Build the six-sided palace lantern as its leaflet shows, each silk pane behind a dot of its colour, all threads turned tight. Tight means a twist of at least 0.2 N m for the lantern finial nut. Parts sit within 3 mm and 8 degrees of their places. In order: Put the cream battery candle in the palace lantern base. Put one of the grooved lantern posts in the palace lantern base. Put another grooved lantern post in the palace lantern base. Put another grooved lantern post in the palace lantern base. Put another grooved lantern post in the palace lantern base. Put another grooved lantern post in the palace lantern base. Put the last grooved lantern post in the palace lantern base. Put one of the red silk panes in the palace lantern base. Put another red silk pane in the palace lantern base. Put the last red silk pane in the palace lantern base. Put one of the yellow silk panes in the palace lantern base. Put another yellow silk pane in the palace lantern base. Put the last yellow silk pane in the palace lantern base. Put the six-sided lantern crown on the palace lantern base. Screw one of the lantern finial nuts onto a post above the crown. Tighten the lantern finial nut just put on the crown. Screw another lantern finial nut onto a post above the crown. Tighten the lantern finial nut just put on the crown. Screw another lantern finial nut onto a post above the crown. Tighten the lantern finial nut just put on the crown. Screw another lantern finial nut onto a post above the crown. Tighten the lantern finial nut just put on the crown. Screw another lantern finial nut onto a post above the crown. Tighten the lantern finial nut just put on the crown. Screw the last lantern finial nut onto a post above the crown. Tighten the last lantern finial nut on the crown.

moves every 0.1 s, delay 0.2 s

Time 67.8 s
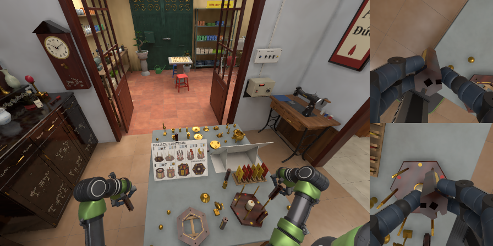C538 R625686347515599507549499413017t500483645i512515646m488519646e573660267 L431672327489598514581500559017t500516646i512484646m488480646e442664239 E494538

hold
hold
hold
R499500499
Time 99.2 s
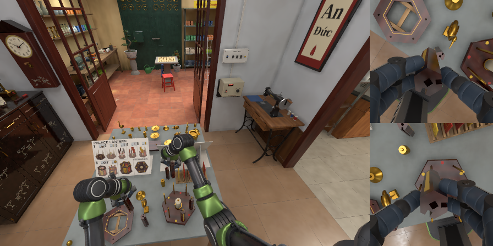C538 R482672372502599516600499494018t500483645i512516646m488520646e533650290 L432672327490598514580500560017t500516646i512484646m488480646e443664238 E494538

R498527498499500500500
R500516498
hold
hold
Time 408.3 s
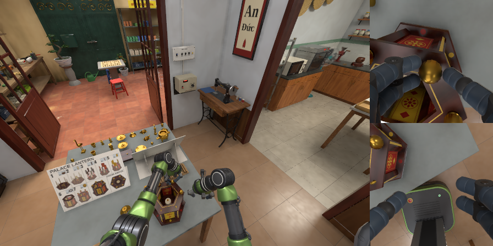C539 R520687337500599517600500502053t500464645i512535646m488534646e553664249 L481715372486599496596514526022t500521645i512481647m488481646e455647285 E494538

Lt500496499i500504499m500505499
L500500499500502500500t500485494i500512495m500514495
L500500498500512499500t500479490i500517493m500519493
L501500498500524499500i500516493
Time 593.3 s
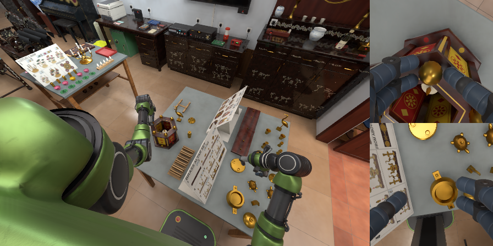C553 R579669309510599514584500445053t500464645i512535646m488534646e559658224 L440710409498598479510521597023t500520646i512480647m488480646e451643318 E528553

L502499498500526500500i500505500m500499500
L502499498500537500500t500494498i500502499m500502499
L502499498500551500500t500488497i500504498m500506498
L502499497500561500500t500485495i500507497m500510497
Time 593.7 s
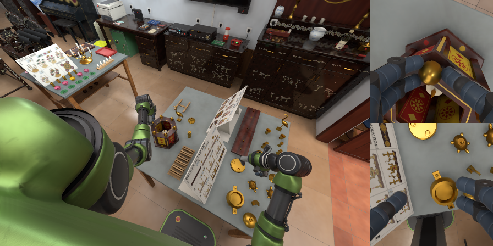C553 R579669309510599514584500445053t500464645i512535646m488534646e559658224 L441710409494598480526521594020t500520646i512483647m488482647e450643318 E528553

L502499496500567500500t500485495i500508497m500510497
L502499496500569500500t500485494i500509496m500511496
L501498495499570500500
L501499495499570500500
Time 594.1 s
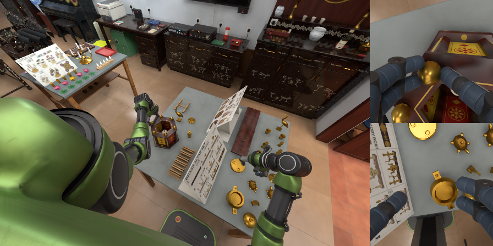C553 R579669309510599514584500445053t500464645i512535646m488534646e559658223 L441710409481598490584521549016t500517645i512484646m488483646e449641321 E528553

L500499495499570500500
L499498495499570500500
L499498496499570500500
L498498496499570501500
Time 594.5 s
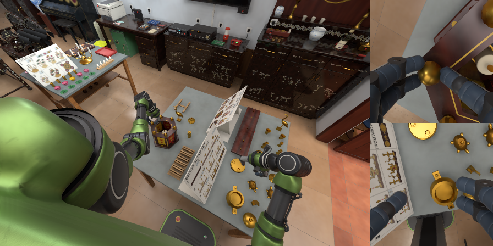C553 R579669309510599514584500445053t500464645i512535646m488534646e559658223 L441710408480598508593522470016t500517645i512484646m488483646e449637325 E528553

L498498496499569501500
L497498497499569501500
L497498498499570501500
L497498498499570501500
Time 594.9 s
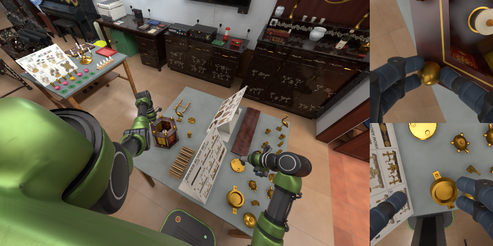C553 R579669309510599514584500445053t500464645i512535646m488534646e559658224 L441710408490598519548522415016t500517645i512484646m488483646e449635327 E528553

L497498499500570502500
L497498499500570502500
L498498500500570502500
L498498500500570501500
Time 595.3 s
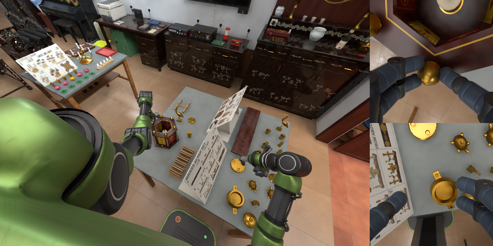C553 R579669309510599514584500445053t500464645i512535646m488534646e559658224 L441710408507598520469521407016t500517645i512484646m488483646e451635328 E528553

L499498500501570501500
L499498501501571501500
L500498501501571501500
L501498501501570501500
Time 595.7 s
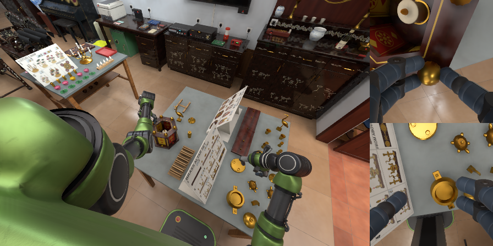C553 R579669309510599514584500445053t500464645i512535646m488534646e559658223 L440710408521598506407521471016t500516645i512484646m488483646e453639323 E528553

L502498500501570501500
L502499500502570500500
L503498500502570500500
L503498500502566500500
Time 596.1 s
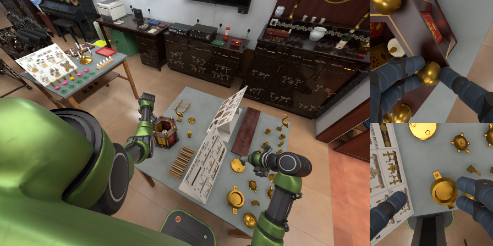C553 R579669309510599514584500445053t500464645i512535646m488534646e559658223 L440710408518598488416521550016t500517645i512484646m488483646e453642319 E528553

L502498500502547500500
hold
L501498499501508500500
Lt500487495i500509497m500512495
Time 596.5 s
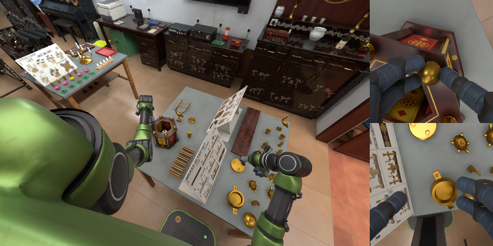C553 R579669309510599514584500445053t500464645i512535646m488534646e559658223 L440710408507598480465521591016t500516645i512484646m488483646e452643317 E528553

hold
Lt500490497i500507498m500509497
L501498499500498499500t500497499i500502499m500503499
L501498499500494499500t500501500i500499500m500499500
L500498499500485499500t500502500i500498500m500498500
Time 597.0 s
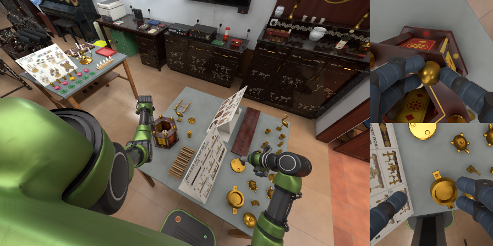C553 R579669309510599514584500445053t500464645i512535646m488534646e559658224 L440710409505598480472520594017t500517645i512484646m488483646e452643317 E528553

L500498498500473500500t500503500i500497500m500497500
L500498497500456500500t500504500i500496500m500496500
L499498497499441500500t500505500i500495500
L498499497500432500500i500497500
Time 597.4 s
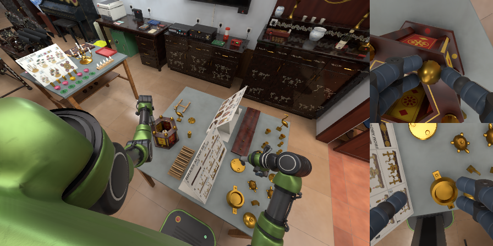C553 R579669309510599514584500445053t500464645i512535646m488534646e559658224 L440710409510598482452521585023t500520645i512481646m488479647e452643318 E528553

L498499497500428500500
L499499496500428500500
L500498496499428501500
L501498497499428501500
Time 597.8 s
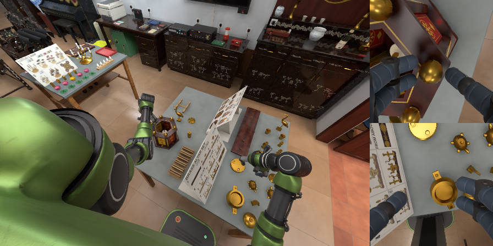C553 R579669309510599514584500445053t500464645i512535646m488534646e559658224 L440710408521598495406522525030t500524645i512477646m488477647e452641321 E528553

L502499496499427500500
L502499497499427500500
L502499496499428500500i500499500
L502498498499428500500
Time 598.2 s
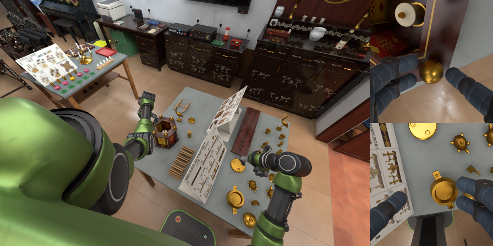C553 R579669309510599514584500445053t500464645i512535646m488534646e559658224 L440710408518598513421522443030t500524645i512477646m488477647e452637325 E528553

L502498497499428500500
L502498498499428499500
L502498499499428499500
L502499499499428499500
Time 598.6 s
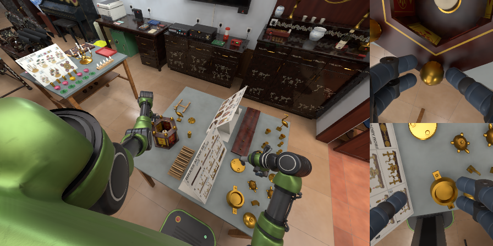C553 R579669309510599514584500445053t500464645i512535646m488534646e559658223 L441710407504598521482521404031t500524645i512477646m488477647e451635328 E528553

L502499500499427500500
L502499500500427500500
L501499500500427500500
L501498500500428499500
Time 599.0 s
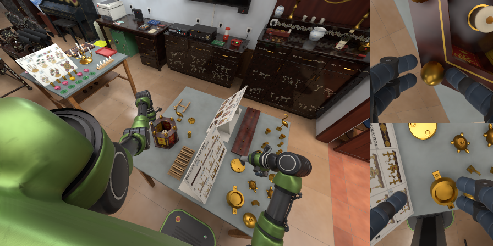C553 R579669309510599514584500445053t500464645i512535646m488534646e559658224 L441710408485598514570521432031t500524645i512477646m488477647e449636327 E528553

L500498500500428499500
L500499500501428499500
L499499501501428499500
L499499500501428499500
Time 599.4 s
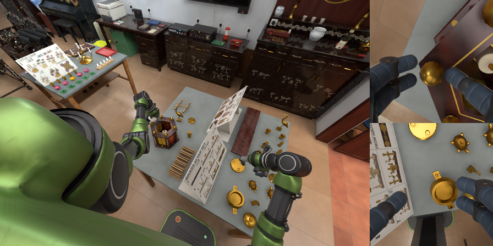C553 R579669309510599514584500445053t500464645i512535646m488534646e559658224 L441709408479598497597521510031t500524645i512477646m488477647e448639323 E528553

L499499500502428499500
L499499499502428499500
L499499499502432499500
L500499500502452500500
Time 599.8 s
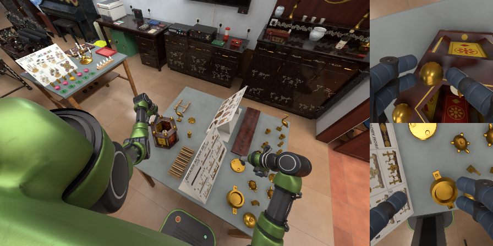C553 R579669309510599514584500445053t500464645i512535646m488534646e559658224 L440710409489598483555520581031t500524645i512477646m488477647e450643318 E528553

L500499499502475500500
hold
L500499498
hold
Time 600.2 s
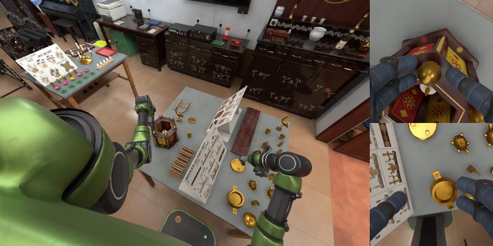C553 R579669309510599514584500445053t500464645i512535646m488534646e559658224 L440710409499598482507518598031t500524645i512477646m488477647e451644316 E528553

Lt500496500i500503500m500505500
L501498499499502501500t500495500i500504500
L501498499499504501500t500495500i500504500m500505500
L501498499500509501500t500495500i500504500m500506500
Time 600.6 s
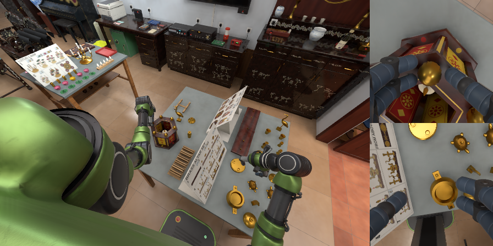C553 R579669309510599514584500445053t500464645i512535646m488534646e559658224 L440710409499598482506518598025t500521645i512479646m488480647e451644316 E528553

L501498499500515500500t500495500i500504500m500501499
L501499499500526500500t500501500i500504500m500500499
L501499498500537500500i500504500
L502499497500551500500t500497499i500501500m500503499
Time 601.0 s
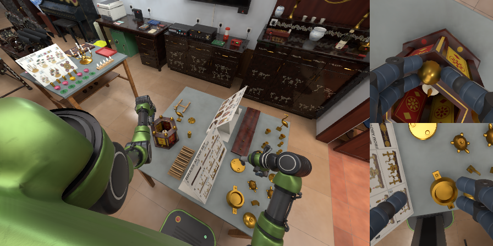C553 R579669309510599514584500445053t500464645i512535646m488534646e559658224 L440710409495598482522519596020t500518646i512482646m488481647e450644316 E528553

L503499497500561499500t500490497i500504498m500507498
L503499498500568499500t500485495i500507497m500510497
L503499497500570499500t500484494i500508497m500511497
L502499496500570499500m500512496
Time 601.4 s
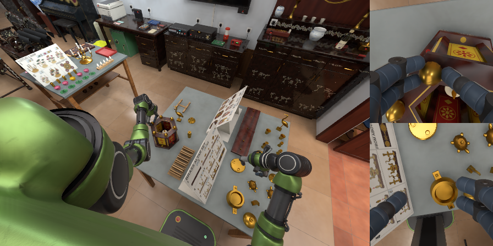C553 R579669309510599514584500445053t500464645i512535646m488534646e559658223 L441710409485598488577519560017t500518645i512485646m488482646e449642319 E528553

L501498495499570499500
L500498495499570500500
L499498495499570500500
L498498496499570500500
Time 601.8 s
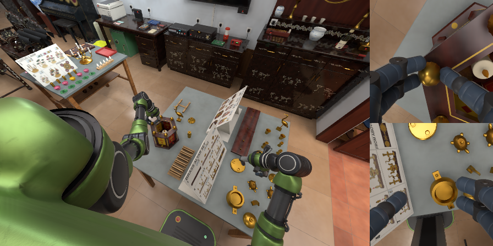C553 R579669309510599514584500445053t500464645i512535646m488534646e559658223 L441710408481598502598519492016t500517645i512486645m488482646e448639323 E528553

L498498496499570500500
L497498497499571500500
L496499497499571501500
L496498498500570501500
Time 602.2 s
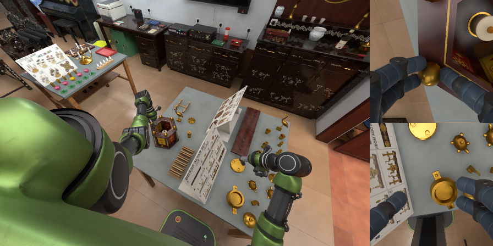C553 R579669309510599514584500445053t500464645i512535646m488534646e559658224 L441710408489598515559519422016t500517645i512486645m488482646e448634328 E528553

L496498499500570501500
L496498500500570501500
L496498500500571501500
L496498501501571502500
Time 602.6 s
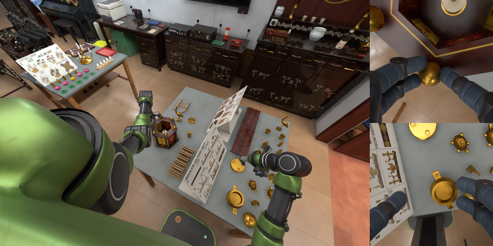C553 R579669309510599514584500445053t500464645i512535646m488534646e559658224 L441710407505598518480519404016t500517645i512486645m488482646e450633330 E528553

L496499502501571502500
L497498502501571502500
L498498503501571501500
L499498503501571501500
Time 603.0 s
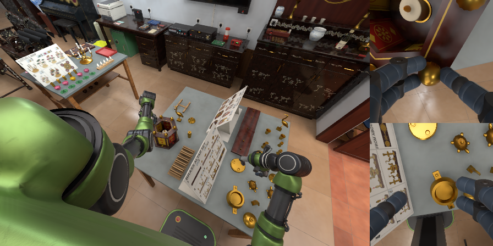C553 R579669309510599514584500445053t500464645i512535646m488534646e559658224 L440710407518598506410519461016t500517645i512486645m488482646e453638325 E528553

L500499503502570501500
L501498503502570500500
L502498502502570500500
L502498502502571500500
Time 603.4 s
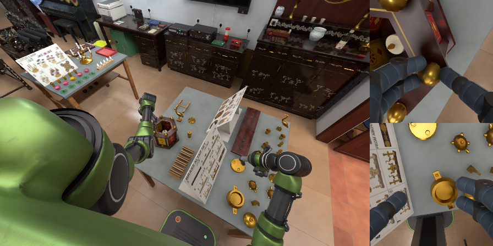C553 R579669309510599514584500445053t500464645i512535646m488534646e559658224 L440710408517598491411519541016t500517645i512486645m488482646e453642320 E528553

L503498501502567500500
L502498501502547500500
hold
hold
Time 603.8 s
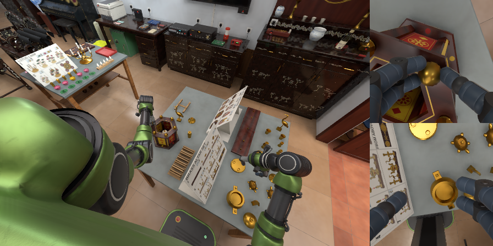C553 R579669309510599514584500445053t500464645i512535646m488534646e559658223 L440710408506598482466519592016t500517645i512486645m488482646e452644316 E528553

Lt500489496i500504499m500511496
Lt500487495i500505498m500512495
Lt500490496i500504498m500510496
L502498499500498500500t500497499i500502499m500504499
L503498499501495499500t500501500i500499500m500499500
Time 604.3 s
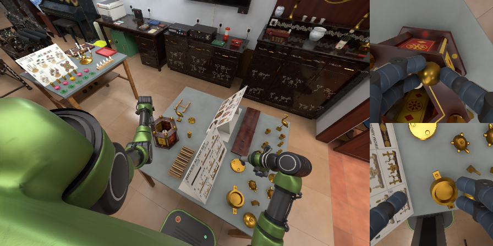C553 R579669309510599514584500445053t500464645i512535646m488534646e559658224 L440710408505598482471519594016t500517645i512486646m488482646e452644316 E528553

L502498499501485499500t500502500i500498500m500498500
L502499499500474499500t500503500i500497500m500497500
L501499498500456500500t500504500i500496500m500496500
L500499497499442500500t500505500i500494500m500497500
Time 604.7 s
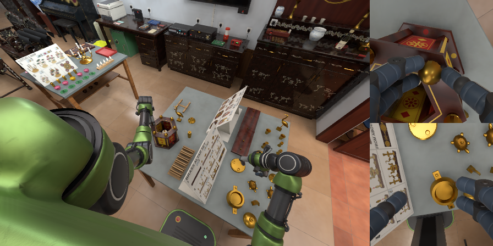C553 R579669309510599514584500445053t500464645i512535646m488534646e559658224 L440710409508598483462518591021t500519645i512484646m488480646e452644316 E528553

L499499497500432501500i500495501
L498499497500429501500t500502500
L499498497500428501500
L499498497499428500500
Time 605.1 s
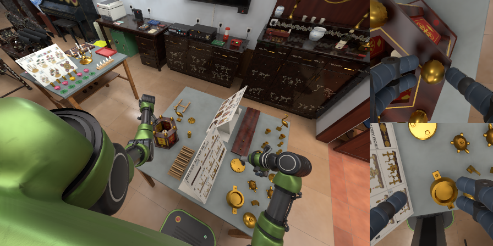C553 R579669309510599514584500445053t500464645i512535646m488534646e559658224 L440710408517598491413519546030t500524645i512478646m488477646e453643318 E528553

L500498497499428500500
L501499497499428500500
L502499497499429500500
L502498497499429500500
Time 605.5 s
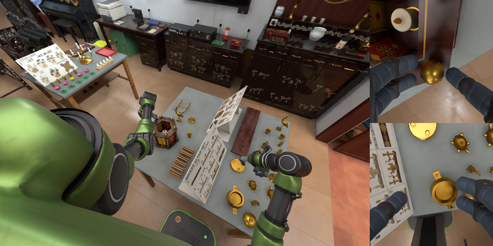C553 R579669309510599514584500445053t500464645i512535646m488534646e559658224 L440710408517598509414519453031t500524645i512477647m488477646e453637325 E528553

L502498497499429500500
L502498498499428500500
L502499498499428500500
L502498499499428499500
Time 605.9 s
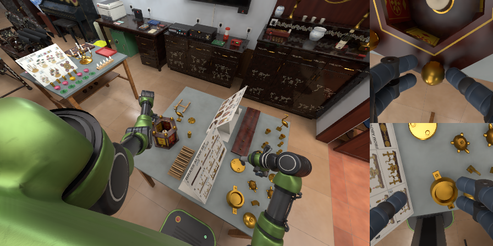C553 R579669309510599514584500445053t500464645i512535646m488534646e559658223 L441710408504598519479519404031t500524645i512477647m488477646e451634329 E528553

L502498499499429499500
L502498499499429499500
L501499500499428499500
L501498500499428498500
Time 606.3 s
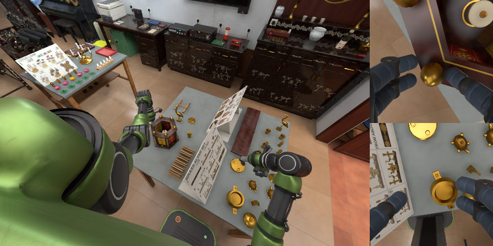C553 R579669309510599514584500445053t500464645i512535646m488534646e559658223 L441710408489598515559519422031t500524645i512477647m488477646e449634329 E528553

L500498500499428497500
L500498500500428497500
L499498500501428497500
L500499500501432497500
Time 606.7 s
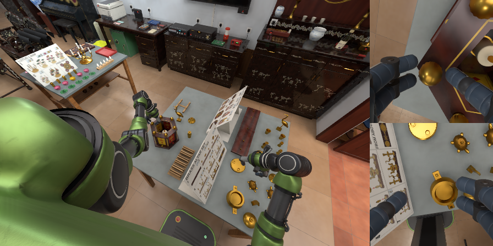C553 R579669309510599514584500445053t500464645i512535646m488534646e559658224 L441710408483599502597517484031t500524645i512477647m488477646e447636326 E528553

L500498499501453497500
L501498499501476499500
hold
hold
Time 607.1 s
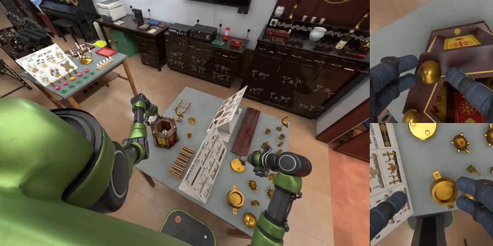C553 R579669309510599514584500445053t500464645i512535646m488534646e559658224 L441709409489599492583513554031t500524645i512477647m488477646e448642319 E528553

hold
Lt500496500i500504500m500504500
L499500498t500495500i500505500m500505500
Lt500495500i500505500
Lt500495500i500505500m500505500
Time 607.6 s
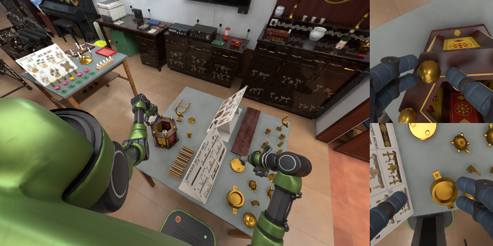C553 R579669309510599514584500445053t500464645i512535646m488534646e559658224 L441709409489599492582514555029t500524645i512478647m488477646e448642318 E528553

Lt500495500i500505500m500505500
Lt500501500i500505500m500501500
Lt500499500i500501500m500501500
L501499499500502500500t500487495i500509497m500510497
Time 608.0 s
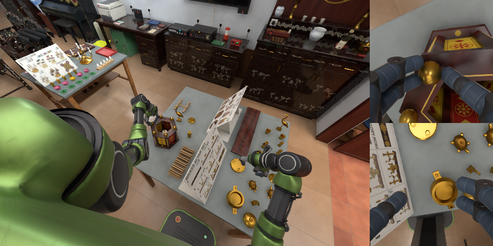C553 R579669309510599514584500445053t500464645i512535646m488534646e559658224 L441710409489599492582514555019t500518646i512484647m488482647e448642318 E528553

L501498499501511500500t500476489i500517493m500518493
L502498499501524501500i500517492m500518492
L502498498500540501500m500519492
L502498497500552501500t500478490i500517493m500520492
L501497497500559500500t500479490i500515493m500519492
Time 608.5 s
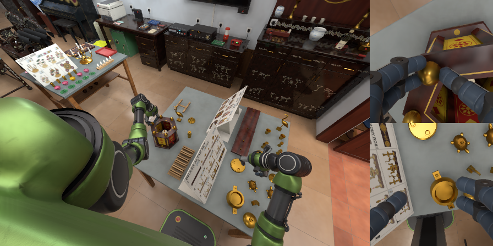C553 R579669309510599514584500445053t500464645i512535646m488534646e559658224 L441710409487599494588514545014t500516645i512486646m488483647e448642319 E528553

L501497497500562500500t500477489i500518492m500521491
L500498497499562500500t500474487i500520491m500523490
L499497497499562500500t500471484i500522489m500526488
L499497497499562500500
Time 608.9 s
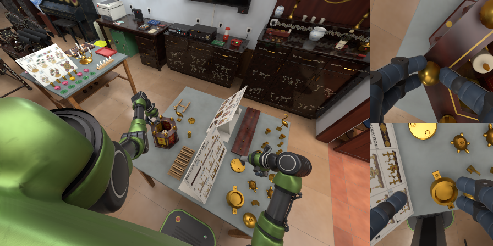C553 R579669309510599514584500445053t500464645i512535646m488534646e559658224 L441710408486599505595515472014t500516645i512487646m488483647e447635327 E528553

L498497497500562500500
L498497497500562501500i500521490
L498498498500563501500
L497499499500563501500
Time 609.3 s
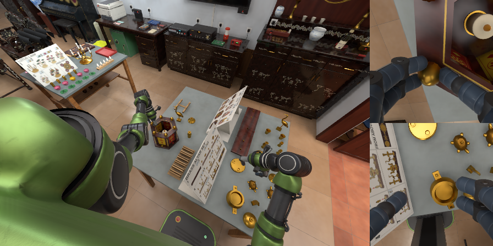C553 R579669309510599514584500445053t500464645i512535646m488534646e559658224 L441710407493599513550514415013t500516644i512487646m488483646e448631332 E528553

L497501499500563501500
L497503500500562502500
L497504500500561502500
L497504500500552502500
